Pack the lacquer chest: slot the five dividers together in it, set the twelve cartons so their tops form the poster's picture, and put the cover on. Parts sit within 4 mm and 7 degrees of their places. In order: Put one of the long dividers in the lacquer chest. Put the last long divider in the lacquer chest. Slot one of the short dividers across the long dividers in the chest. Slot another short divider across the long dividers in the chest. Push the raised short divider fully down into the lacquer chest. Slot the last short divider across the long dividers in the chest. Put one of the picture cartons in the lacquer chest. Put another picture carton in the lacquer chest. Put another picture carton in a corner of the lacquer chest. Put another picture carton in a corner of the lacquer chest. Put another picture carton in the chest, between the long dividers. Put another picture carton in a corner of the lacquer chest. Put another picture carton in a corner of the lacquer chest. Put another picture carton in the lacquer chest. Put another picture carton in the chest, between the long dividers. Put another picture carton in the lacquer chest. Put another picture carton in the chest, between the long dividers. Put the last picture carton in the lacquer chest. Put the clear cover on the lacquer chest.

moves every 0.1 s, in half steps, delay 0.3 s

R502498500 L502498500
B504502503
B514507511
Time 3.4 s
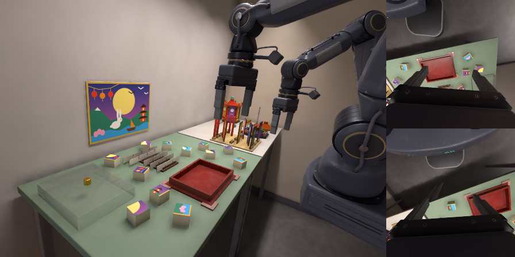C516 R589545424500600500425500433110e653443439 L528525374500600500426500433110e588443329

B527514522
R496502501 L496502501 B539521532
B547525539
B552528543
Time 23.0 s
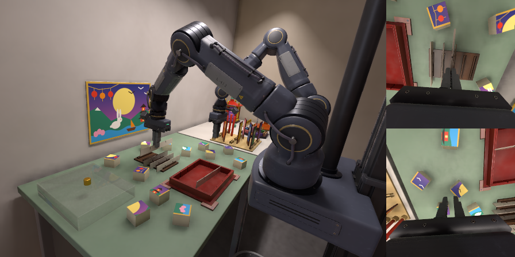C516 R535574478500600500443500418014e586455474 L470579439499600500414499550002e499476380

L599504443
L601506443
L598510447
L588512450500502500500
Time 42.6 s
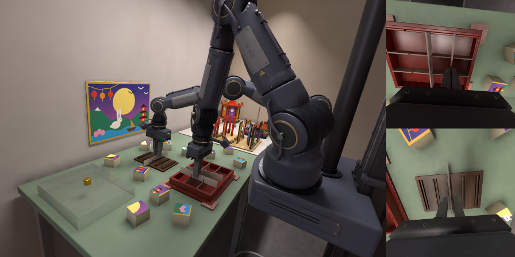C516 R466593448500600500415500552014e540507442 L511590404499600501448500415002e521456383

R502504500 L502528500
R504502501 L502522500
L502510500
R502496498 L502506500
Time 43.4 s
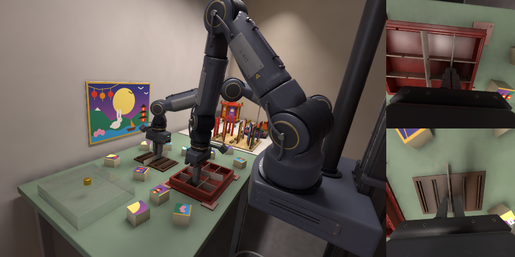C516 R466595448500600500415500552014e540509442 L511595404500600500448500415002e518460388

L502502500
L502504500500500500512
hold
hold
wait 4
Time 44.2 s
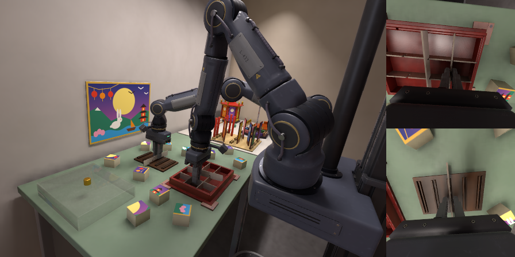C516 R466595448500600500415500552014e540509442 L511596404500600500448500415014e517461388

L504490501
L504476501500502500540
L504458501500506500500
L504444503500514500500
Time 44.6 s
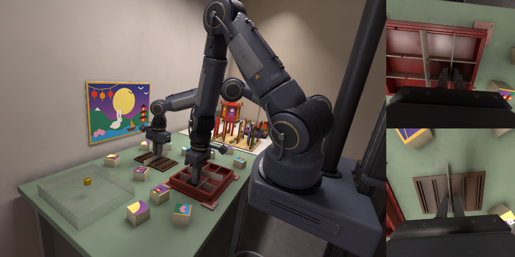C516 R466595448500600500415500552014e540509442 L511595404500600500448500415014e518460388

L507448509500534500500
L510462514500552500500
L514480516500570500500
L518492519500580500500
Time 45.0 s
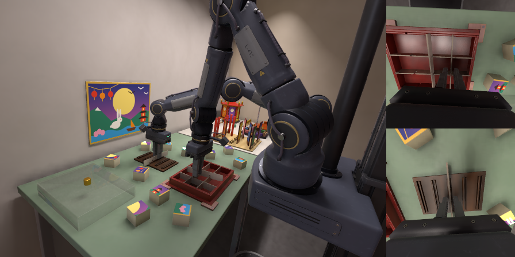C516 R466595448500600500415500552014e540509442 L511586405500600500438500421029e521454379

L517498521500588500500
L517500521500588500500
L517502521500588500500
L519502521500586500500
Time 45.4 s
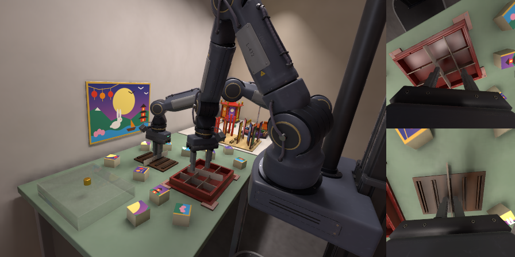C516 R466595448500600500415500552014e540509442 L514583409500600500406500466054e520454375

L518504519500582500500
L516504516500572500500
L510502512500550500500
L509502509500532500500
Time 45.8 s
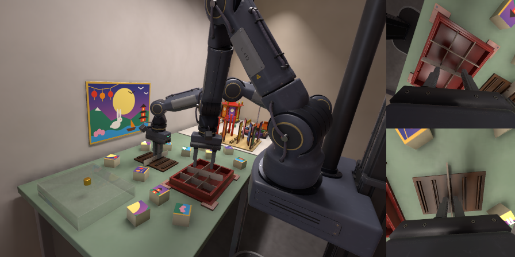C516 R466595448500600500415500552014e540509442 L517584413500600500404500528054e516456376

L505510505500516500500
L504518501
L502518500
L502516500
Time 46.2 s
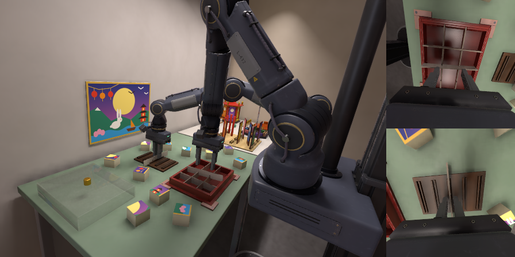C516 R466595448500600500415500552014e540509442 L519585414500600500415500552054e514458377

L502514500
L502512498
L502512500
L502514500
